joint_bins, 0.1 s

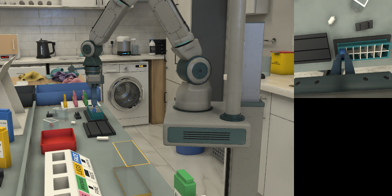R joints -23 24 -26 121 17 38 -38, 478 4 85, 0 0 -100, 40 -92 0, 8. Torso joints 537. Base. Camera 110 1258 381, 11 -97 -21, -99 -11 -1

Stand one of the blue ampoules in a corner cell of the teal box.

128 128 128 128 128 128 128 52 128 128 128 128
